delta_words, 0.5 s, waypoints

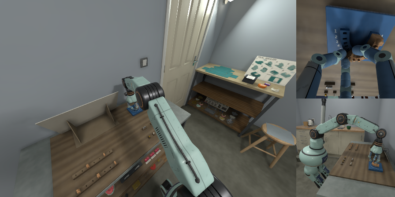R -119 593 620, 10 99 -7, 96 -8 28, 10, tips 0 -7 147, 20 12 146, -8 5 147. Base. Camera 650, 0 61 79, 100 0 0

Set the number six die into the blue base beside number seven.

R open 28t500479500i504502500m485509500 B500500500
